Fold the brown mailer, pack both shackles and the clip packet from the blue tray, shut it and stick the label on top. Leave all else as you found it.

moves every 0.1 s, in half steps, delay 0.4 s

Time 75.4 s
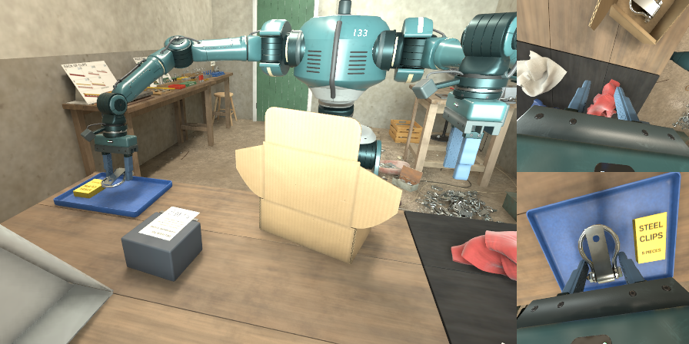C524 R401595461497599490403500524055e435509526 L587554375500600500524500597044e646511420

R614484492500514498500e501488510
R614484492500514498500e501486494
R612484490502514498500
R612484492502514498500
R612484492500514498500
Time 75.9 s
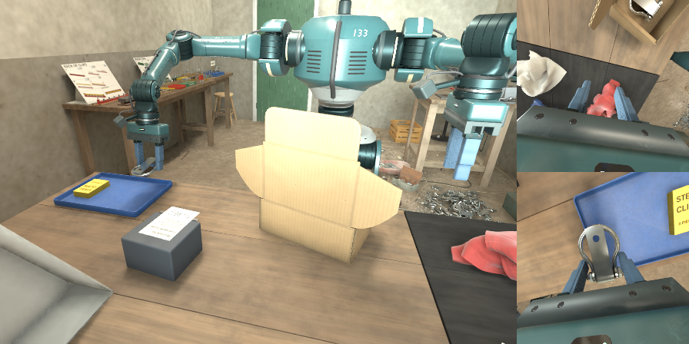C524 R428589459496599490407500536055e435505533 L587554375500600500524500597044e646511420

R614486492500514498500
R614486490500514498500
R613486486500514498500e512482432
R610488478500512498500
R609488468500510500500
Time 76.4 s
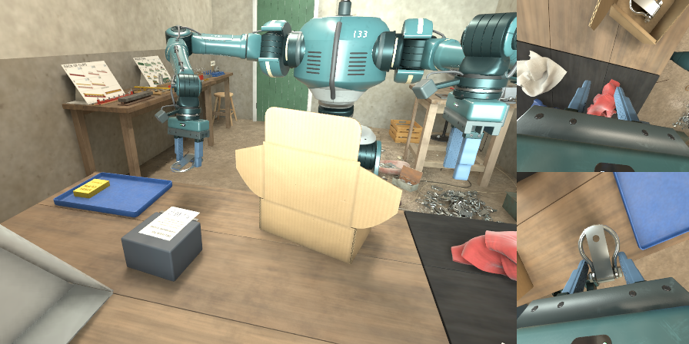C524 R457585457495599491412500547055e436503527 L587554375500600500524500597044e646511420

R606492461502506500500
R603494453e543490396
R600496445500502498500e552492399
R597496439e558498404
R595498438e565504409
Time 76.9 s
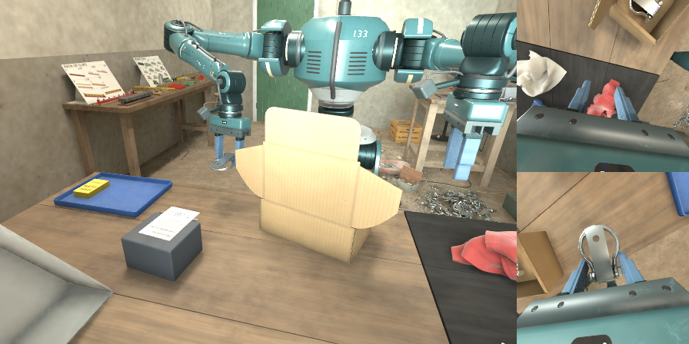C524 R485582450493599492417499556055e441500505 L587554375500600500524500597044e646511420

R595498438e572504414
R595498438e575508422
R591504440e578514430
R582524443e575526440
R569546453e570532451
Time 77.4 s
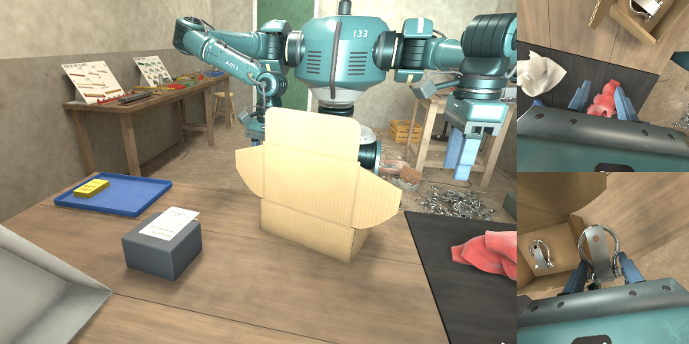C524 R511582434494599492417500556055e457499480 L587554375500600500524500597044e646511420

R544568468
R520582483
R501590496
R496586499
R496568500e512538499
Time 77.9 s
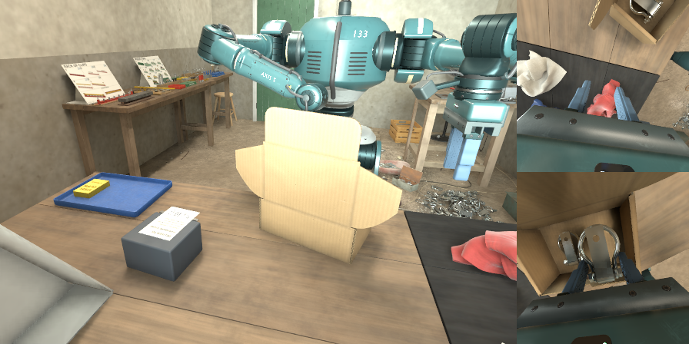C524 R530590421494599492417499556055e476507465 L587554375500600500524500597044e646511420

R498546500500500500513e510524499
R498524500e506512499
Re500502500
R498502500
hold
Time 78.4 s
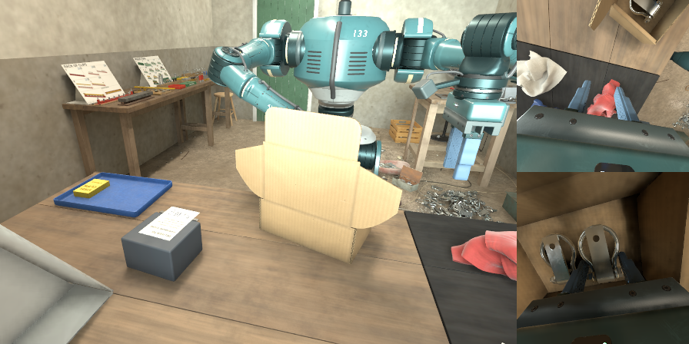C524 R531609421494599492417500556057e480518464 L587554375500600500524500597044e646511420

hold
hold
R498454500
R498408502
R498380502
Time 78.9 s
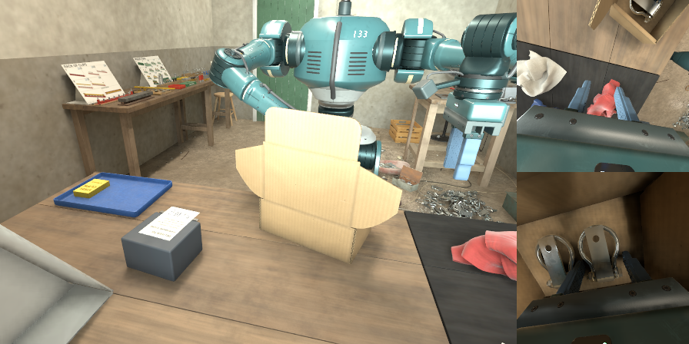C524 R531610421494599492417500556068e481519464 L587554375500600500524500597044e646511420

R491388509500500500540e470432516
R463412525502500498540e451440530
R433442545504500498535e430454549
R410474558506500497500
R403492563506500497500
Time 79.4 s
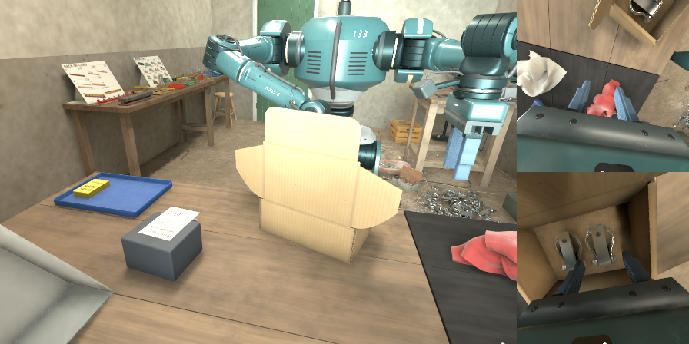C524 R530589421494599491417500556074e475507466 L587554375500600500524500597044e646511420

R401502565506500497500
R401504565506500497500e426496586
R401504563506500497500e437496589
R399504561506500497500e443496594
R396504555506500497500
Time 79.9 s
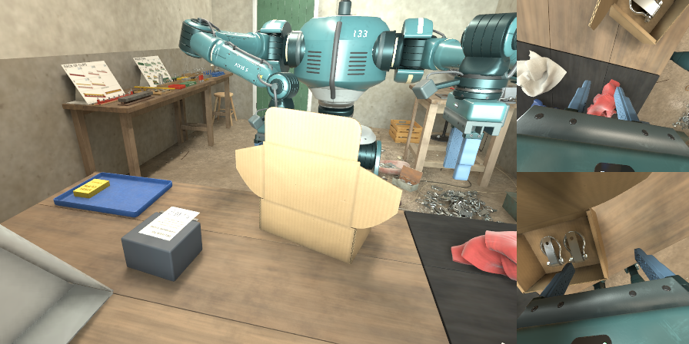C524 R508582435497600495417501556109e455501482 L587554375500600500524500597044e646511420

R393504546504504500500
R388506538503518506500
R385506529497532510500
R382506521496540513500e486504562
R379508515496540515500
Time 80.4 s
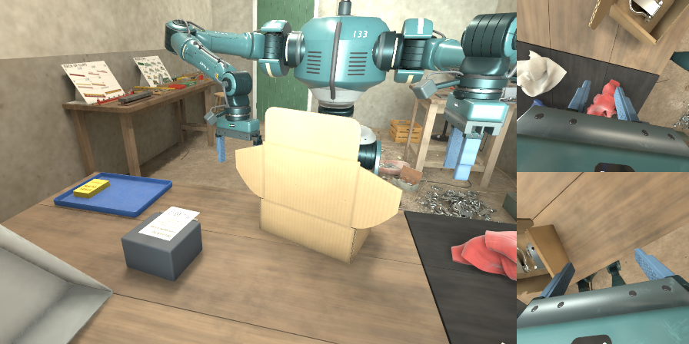C524 R482583450500600499418500557109e440501507 L587554375500600500524500597044e646511420

R378506511496538515500
R378508511496538515500
R380506511494540513500
R380506511494540513500e498502518
R378506511496540515500
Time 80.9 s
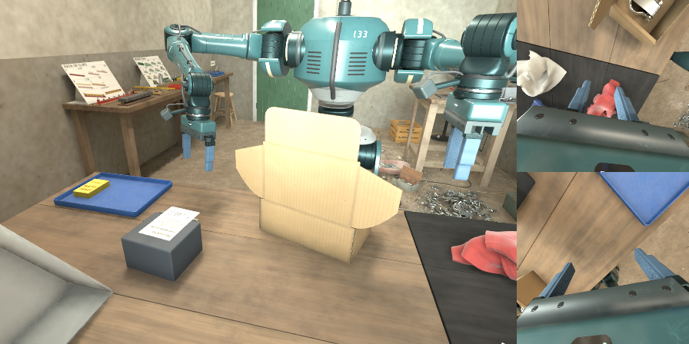C524 R451585456488599498440495580109e436503524 L587554375500600500524500597044e646511420

R380506509496538515500
R380508511496538513500
R380506511494538513500
R380506511494538515500e501506478
R382506511494538515500e502506466
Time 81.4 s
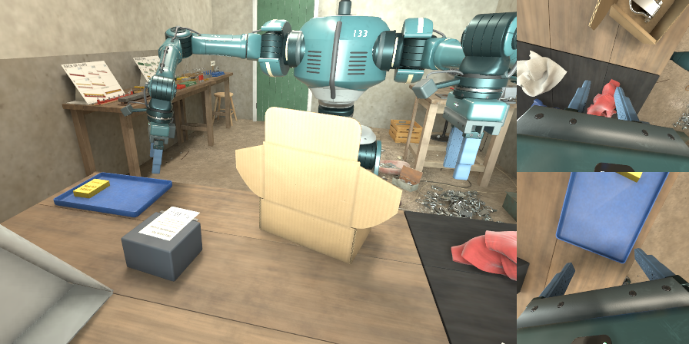C524 R420586459476597500473493596109e435505528 L587554375500600500524500597044e646511420

R382506511496538515500e507506457
R386510510494538513500
R408526507495530511500
R436542506497520508500
R466536500499510506500
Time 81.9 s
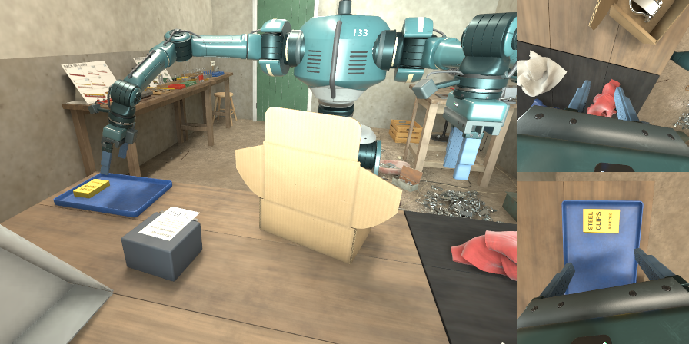C524 R389588462465594506508496600109e436507522 L587554375500600500524500597044e646511420

R486520498
R498506496498502500500
hold
hold
R500500500
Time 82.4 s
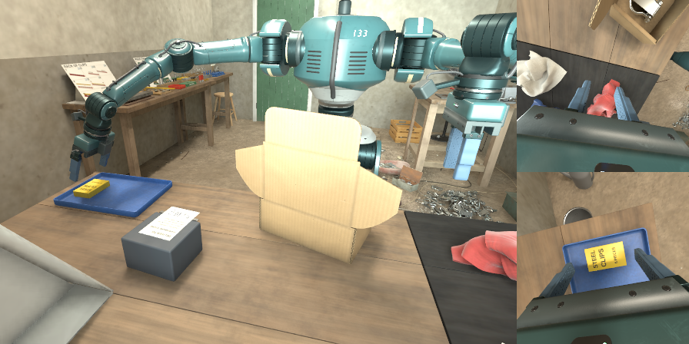C524 R374595464461591510524500597109e438514511 L587554375500600500524500597044e646511420

hold
R498512502
R499538504
R499554504500502500500
R499556504
R500546500
R500538500
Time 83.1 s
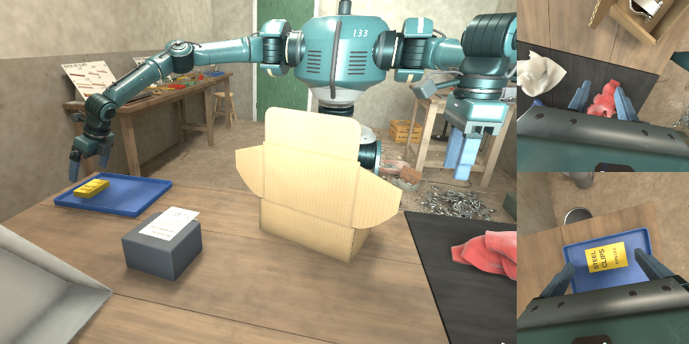C524 R374597464461592510525500597109e439516510 L587554375500600500524500597044e646511420

R500524500
R500510500
R500506500
hold
R500506500500500500460
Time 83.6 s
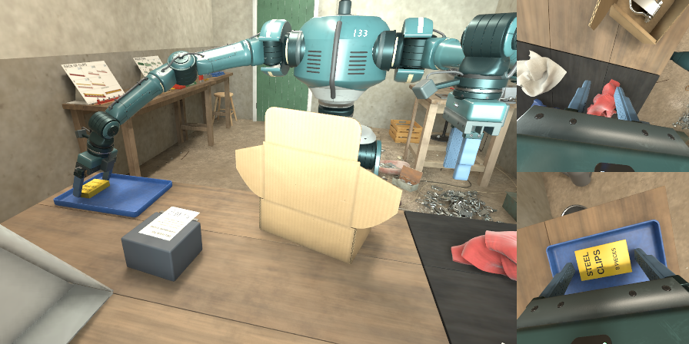C524 R373609465461592510526500597109e442524506 L587554375500600500524500597044e646511420

R500506500500500500460
R500506500498500500460
R500504498498500500460
R500504496498500500460
R500504496498500500490
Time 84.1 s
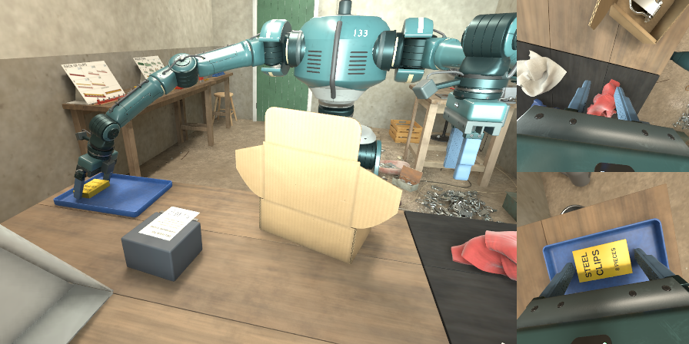C524 R373609465461591512526499597100e442524505 L587554375500600500524500597044e646511420

R500504498498500500490
R500504498498500500490
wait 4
R500466498
R506430497498498500500e476438537
R524410499498492500500e471422558
R550420498500484500500
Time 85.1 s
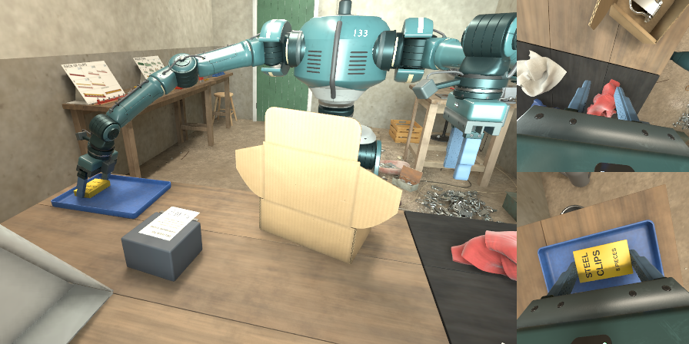C524 R373609465461591511526499597090e442524505 L587554375500600500524500597044e646511420

R578446494500474500500
R597468490502466500500e487476574
R609482488502462500500
R613484486500462500500
R613488488500462500500
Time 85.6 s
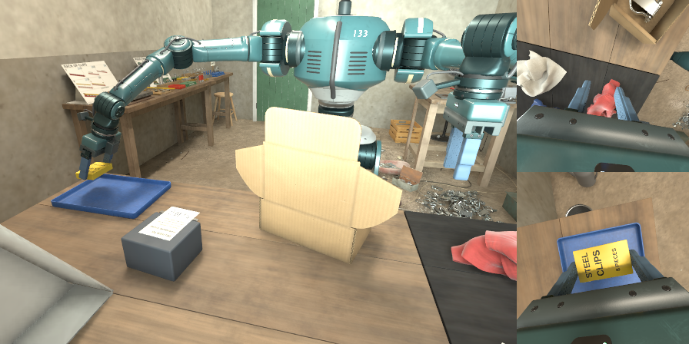C524 R383592464460591506515500599090e436509520 L587554375500600500524500597044e646511420

R613488488500462500500
R613488488502462500500
R615488488502462500500e501494510
R616488490500462500500e500492504
R614488490500462500500
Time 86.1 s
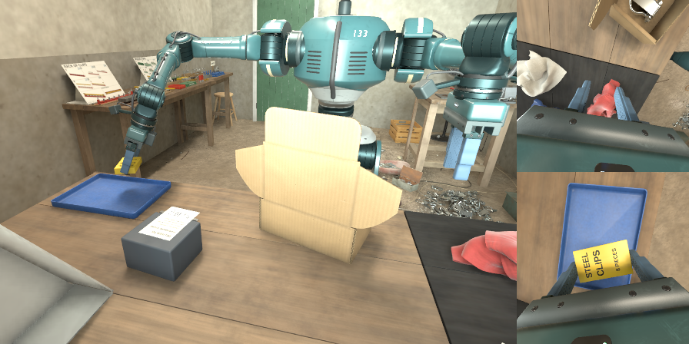C524 R412588461460591492481500598090e435507534 L587554375500600500524500597044e646511420

R614490490500462500500
R615490488500462500500
R616490490502462500500
R615488488502462500500e504490451
R615488484500462500500e505488443
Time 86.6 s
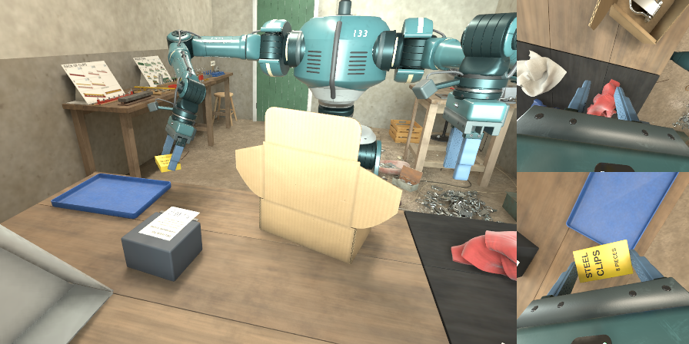C524 R441585458465591479449500586090e435507534 L587554375500600500524500597044e646511420

R614490478500462500500e509486428
R611492470500470500500
R608494462500480498500
R605496455500490498500e540496386
R600496447
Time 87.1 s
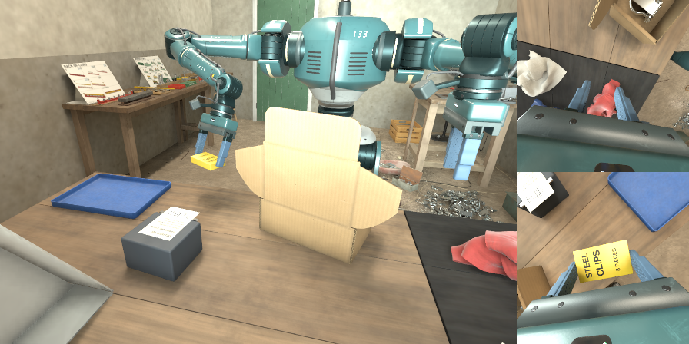C524 R471582454474591469423499564090e436505521 L587554375500600500524500597044e646511420

R595496440
R595498438
R593500436e577502404
R593500436
R592498434500498500500
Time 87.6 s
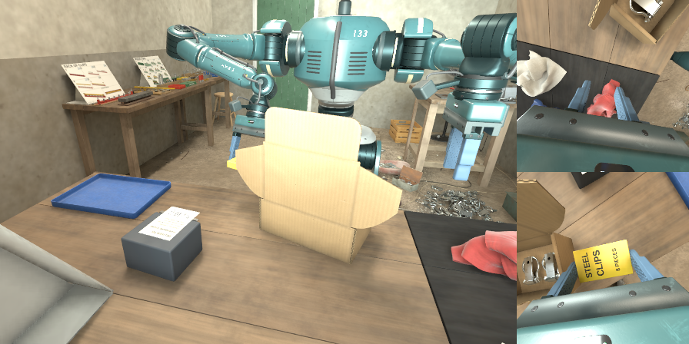C524 R497581441477591466417500556089e448504492 L587554375500600500524500597044e646511420

R593498436
R593502436e585514441
R589510438e588514447
R567538453e570528465
R543566470e550546480
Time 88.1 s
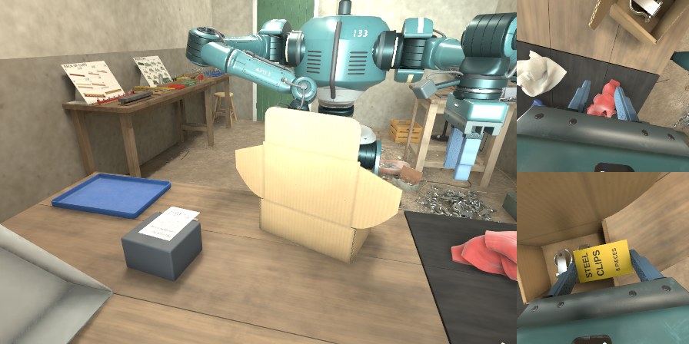C524 R521581424477591467417499556089e469507470 L587554375500600500524500597044e646511420

R518584486e533550490
R503586496e520548498
R498568498
R496546500500500498512
R498522500
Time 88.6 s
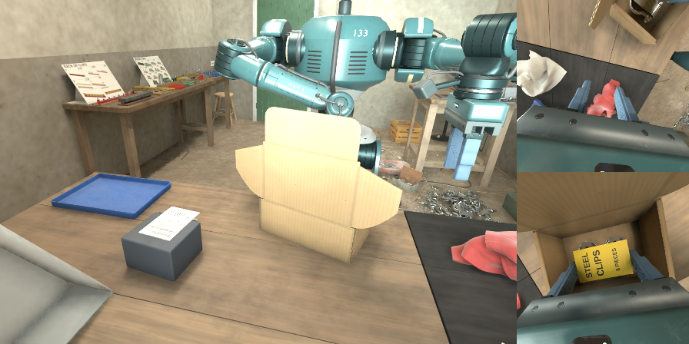C524 R537593414477591467417499556089e486515461 L587554375500600500524500597044e646511420

R498508500
hold
hold
hold
R500456502
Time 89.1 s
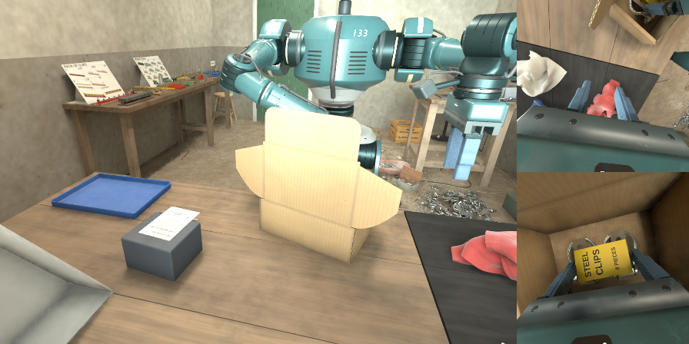C524 R537604414478592466417500556101e487522461 L587554375500600500524500597044e646511420

R498410502500500500460e484446498
R491388505500500502460e472430503
R481394512502496502460e465434508
R465408527512478499460e441438528
R448422539522460495461
R433432547528450495500
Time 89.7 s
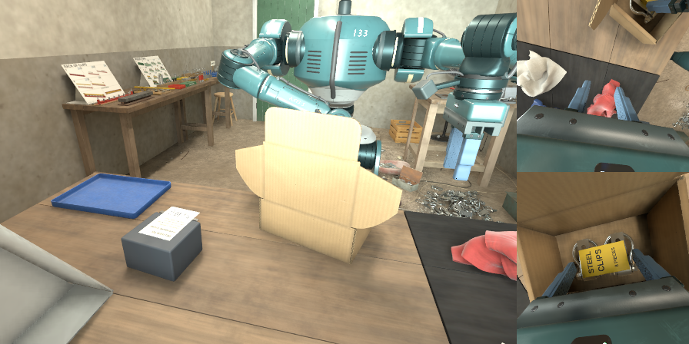C524 R536592414478591466417500556096e484513462 L587554375500600500524500597044e646511420

R426440552528448495500 L496500500500502502500
R424442554528448495500 L481508496506508513500
R424444554528448497500 L467514492513514525500
R419444548530446496500 L458516489516516532500
R418448537530444494500 L456516489516518534500
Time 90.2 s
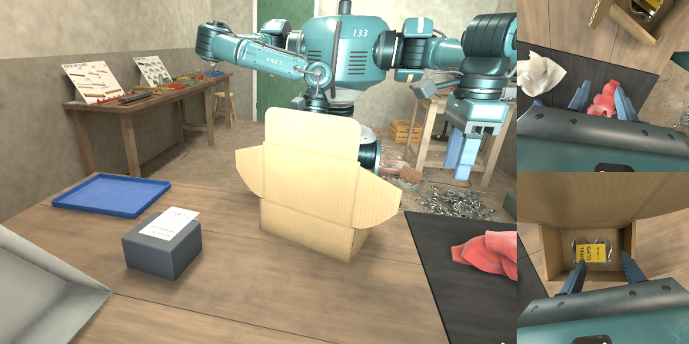C524 R524571422489596476405496530051e464500473 L587554375500600500524500597044e646511420

R425460509515434494500e464494549 L457516491516518534500
R437474482499422492500e474500537 L457516491516518532500
R444484459489416489500 L456516489516518532500
R449492448487418490500 L458514489516518532500
R458506451487430492500 L461514491516516532500
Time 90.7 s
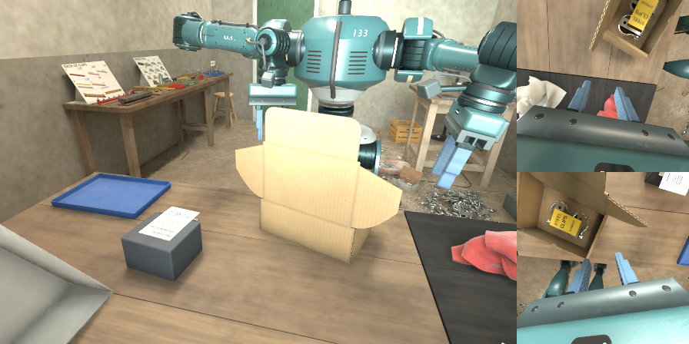C524 R504556434501600497402500481044e450497489 L578558373477596513537496593044e641516419

R471516461489446493500 L465512494514514529500
R483514476494468497500 L475508497508510519500
R493508489498484498500 L488502498503506510500
hold
L500500500500500500500
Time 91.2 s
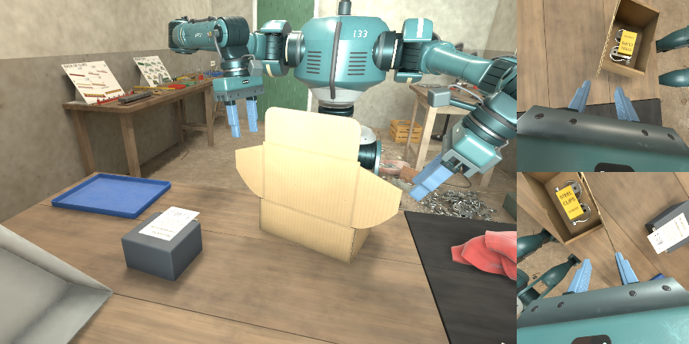C524 R491555424514599493435504424044e447502492 L567561370454583532552496585044e629521417

R500500500
hold
R500502500498500500486 L500502500500500500486
R502520498 L489514505
R503538496500502500460e503508494 L477528511502500500460
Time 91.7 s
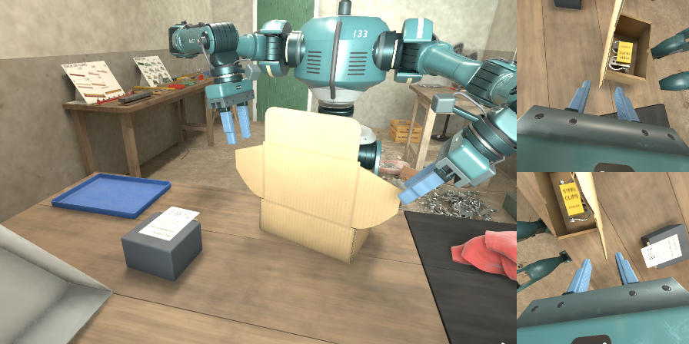C524 R490556421516598493444504417044e448503492 L564562370450579536556497583044e626522417

R505546495 L473536513502500498467
R505540495 L479532513
R506530497 L485524512
R504518498 L491514507
hold
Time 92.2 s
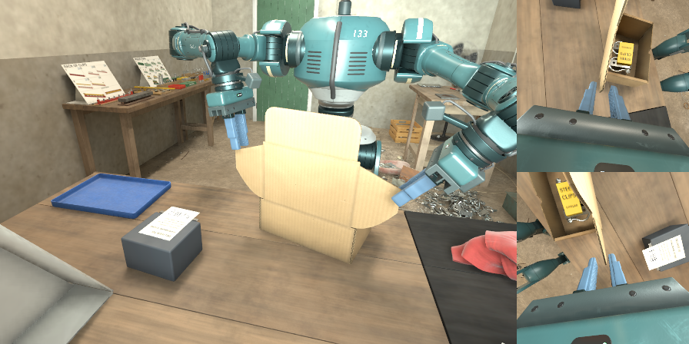C524 R490562421516598493444503417013e448504491 L561567372450579537556496583015e624524418

L493510505500502500500
hold
hold
R509516505502514500500 L495512509502486500500
R516516512502530500500 L500512516502470500500e570518513
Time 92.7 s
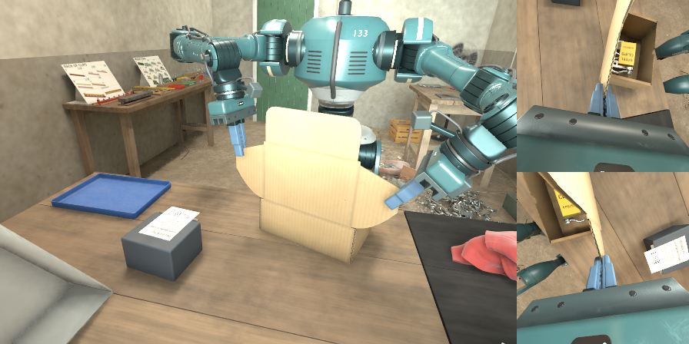C524 R491565420516598492443503418002e448506491 L560569373450579536556497583002e625526418

R522516517502546500500 L503512526500454500500
R529516521504558500500 L504512534500442498500
R535514520504566500500 L501510538500432498500
R539514519504572500500 L497510541500428498500
R542514515504574498500e514490480 L493510543502428498500
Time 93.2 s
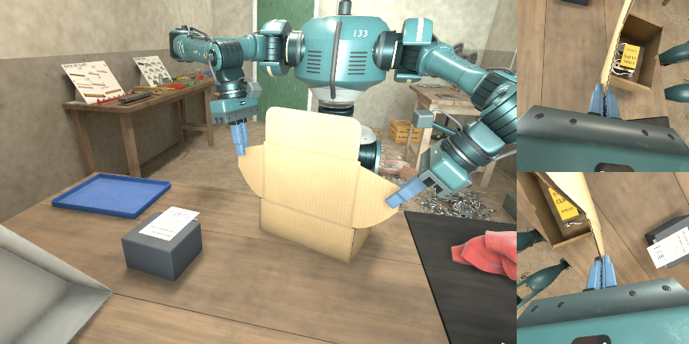C524 R493565423513599489429502430002e447505492 L561569375444579525539498592002e638528420

R542514511504572498500 L489510544502430498500
R541514505506572497500 L483510542502430498500
R542514501506572497500 L479510539502430498500
R542514497506574497500 L474510535502430500500
R539514493504572498500e539498455 L472510532502432500500
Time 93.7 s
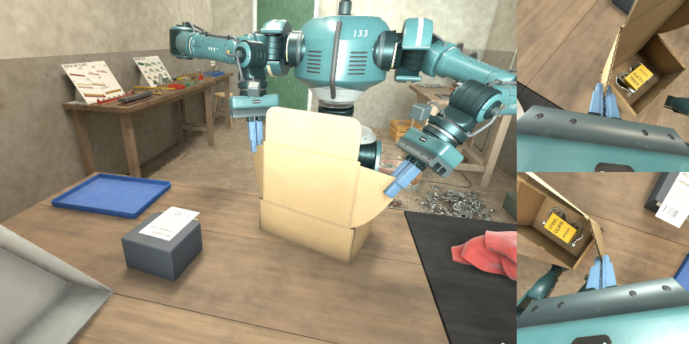C524 R501565427503598483401500486002e449502490 L562569385441580486476499597002e659529430

R533512488504564498500e535496461 L471508526502438500500
R527512489502554498500 L474506521502448500500e436518476
R520516496498538498500 L482510516496466502500e458516487
R515520504490522503500 L492514515491482505500
R512526513483510510500 L502520516483492510500
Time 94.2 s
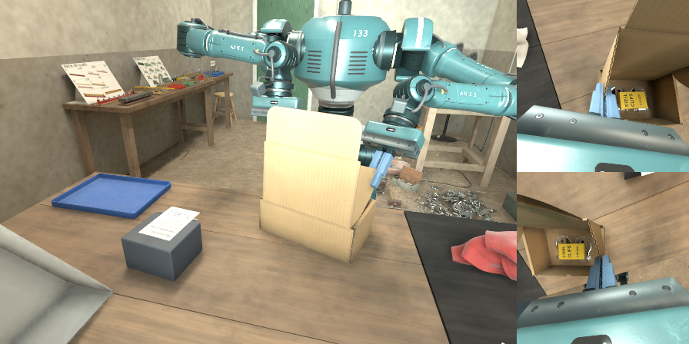C524 R511565425491598485412499547002e458501480 L557569393461579453423500564002e653533428

R512530517478504515500 L506524515478498515500
R511534521474500517500 L508526515474504515500
R509536521474498519500 L510528515472506516500
R508536519474496519500 L510528515472506516500
R506536517474496519500 L510528513471506514500
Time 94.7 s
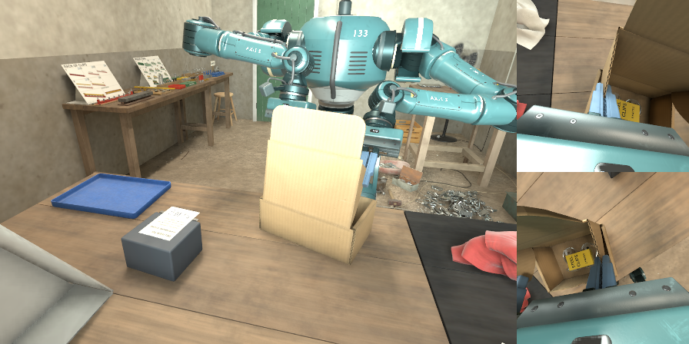C524 R516568427480595474422501563002e462500476 L556572397464568436412498548002e651539429

R506534515476496517500 L507526511473506513500
R503532512480496515520e531518478 L505524509475506511500
R501528510484496514500 L505520505481506508500
R501522506487496510500 L502514504484506504500
R500512504493498505500 L500510502490504501500
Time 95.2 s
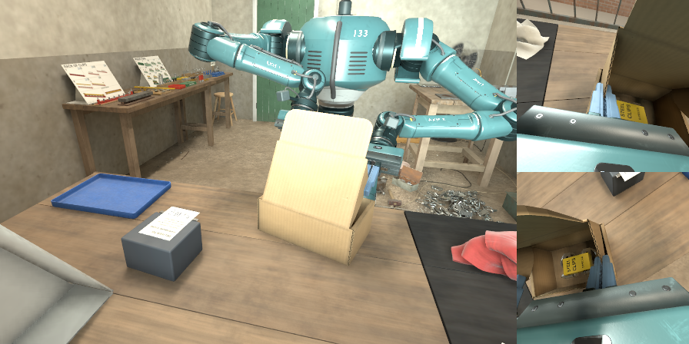C524 R518575432465580451420502559002e468504470 L558578400452542423415497552002e660547439

L500504502
R500500502
hold
hold
hold
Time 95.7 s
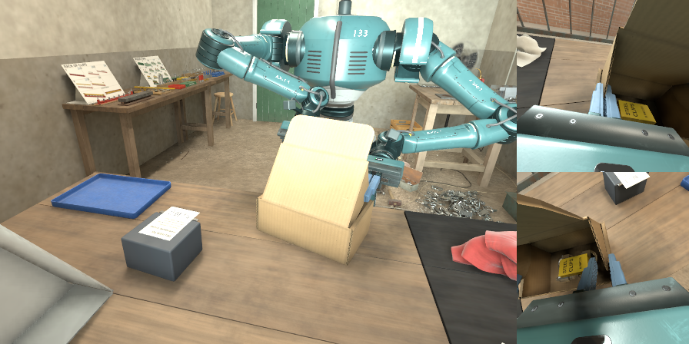C524 R519579433461571442418501557022e473507467 L559581401447530421417498555002e662550443

R506476519504498501538
R507454539508492501500
R486452546524478501500
R459466539543464503500e425436564
R445470529553456501500e414434585
R446466523551452502500e423442590
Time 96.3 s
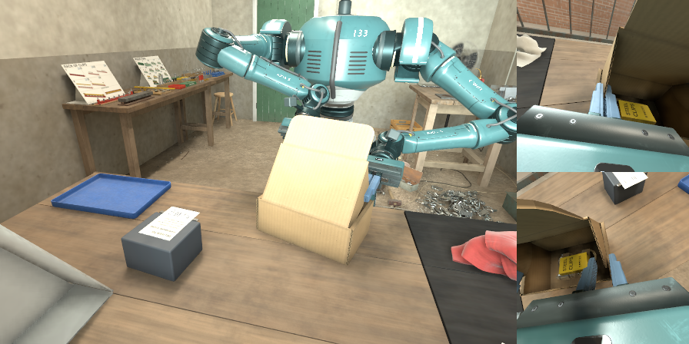C524 R520574437462573443417499555032e472504468 L559581401447530421417498555002e662550443

R457452509545442504500
R467438496537432507500
R480426482532426510500
R489420475528424511500
R494420470528422511500
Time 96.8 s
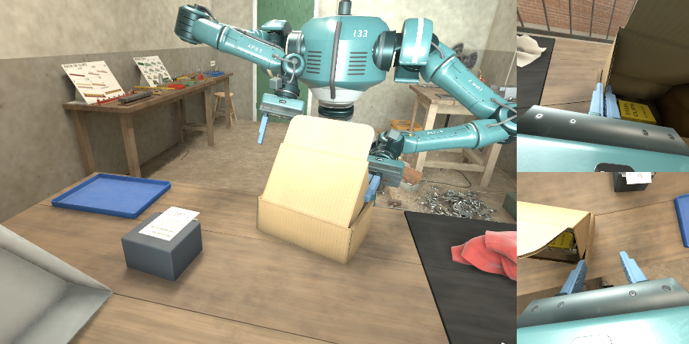C524 R508565444478591465403482514060e453489487 L559581401447530421417498555002e663550443

R502428468528424511500
R519444457523434509500e534476466
R539462445519446506500e550480445
R560486436513462504500
R572508434506476501500
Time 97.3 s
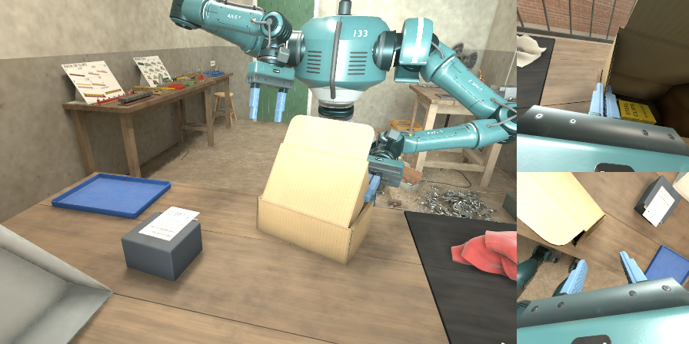C524 R505545438489597480418480446060e452482494 L559581401447530421417498555002e662550443

R577518436502482502500
R569518441502486500500
R547512460502490500500
R522506481e524500485
R505502495
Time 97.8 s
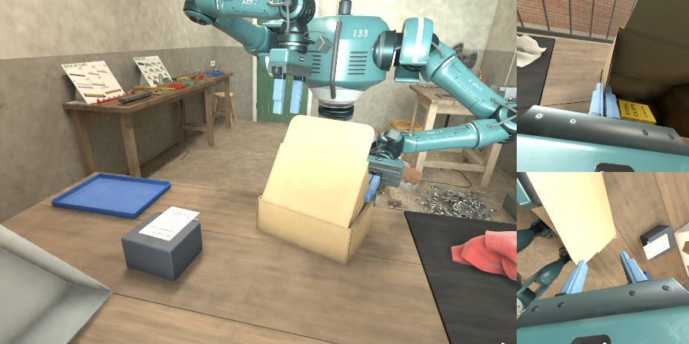C524 R520542422492599488441486421060e468480477 L559581401447530421417498555002e662550443

R500502498498500500500
hold
R500502500
R500504500
R498516500
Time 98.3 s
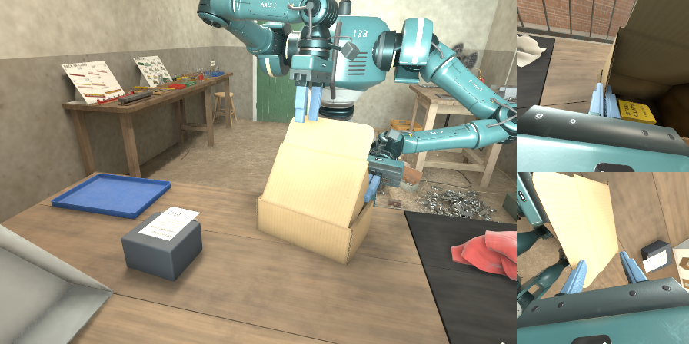C524 R527543417492599489444486418060e474481472 L559581401447530421417498555002e662550443

R496532502
R501532510496502502500
R510526519493502505500
R515524522493500505500
R513528521493500505500
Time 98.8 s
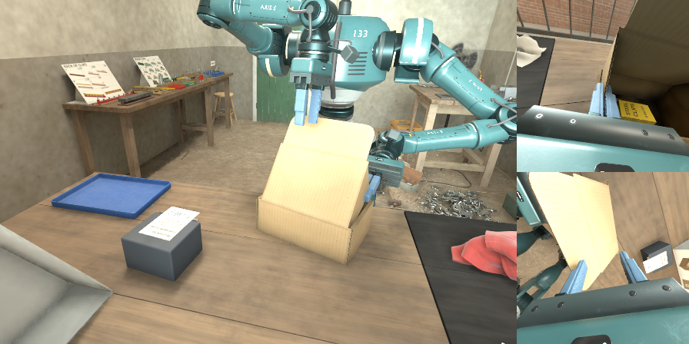C524 R526547417492599489444486418060e474483472 L559581401447530421417498555002e662550443

R510534515493500505500
R507538511493500505500
R505542507493500505500
R502542504493500505500
R500542502497500504500e509508491
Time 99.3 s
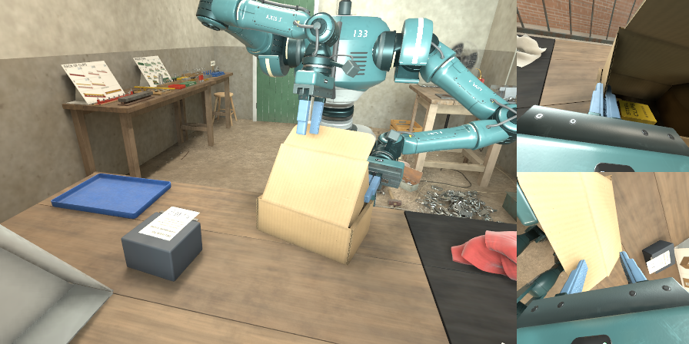C524 R529553421488598481444478420060e474483471 L559582401447529421417498555002e663550444

R500540500500500502503
R495536493
R488532483500500500500
R485524478
R485518480500500500482
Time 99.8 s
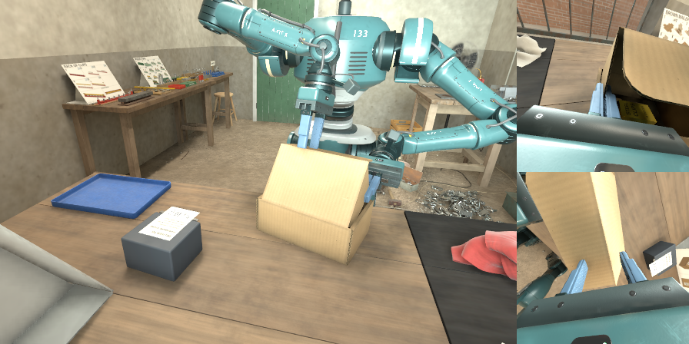C524 R530562422484596477445472421061e476486469 L559582401447530421417498555002e662550444

R493514491505500495500
R500510500509500493500 L498502500500500500520
R504506503507500493500
hold
L498500502
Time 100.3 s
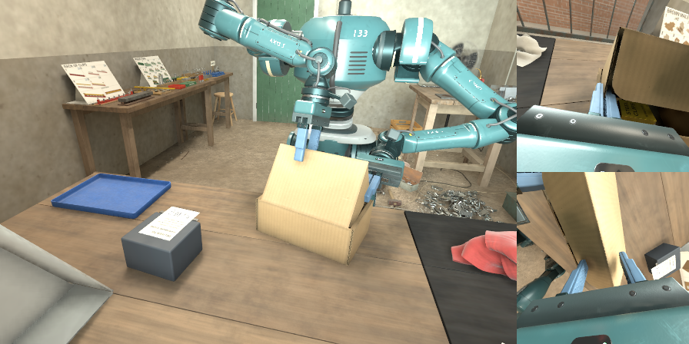C524 R527568419486597479445475420050e475490468 L560581401448531420416499555002e662550443

R504508501502500498497
hold
R502504500
hold
L503498506
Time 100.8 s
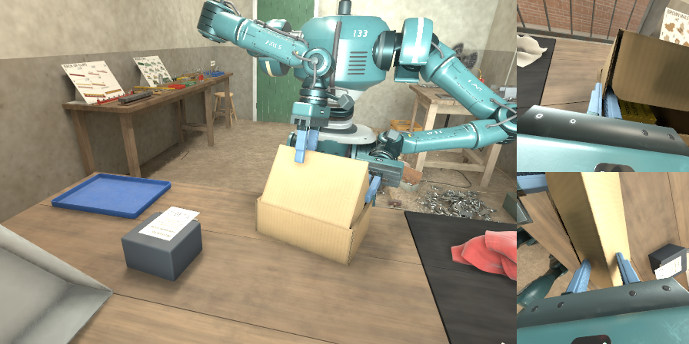C524 R528568420488598482445478419046e475491468 L559581401448531420416499555014e662550443

L522486533e521488507
R502506500500500500496 L544474559502500500508e541476519
R505518505498502502509 L560474541509500495500e555454517
R507530509495502505500 L565482502519502488500
R509538511493500505500 L567492457526502481500
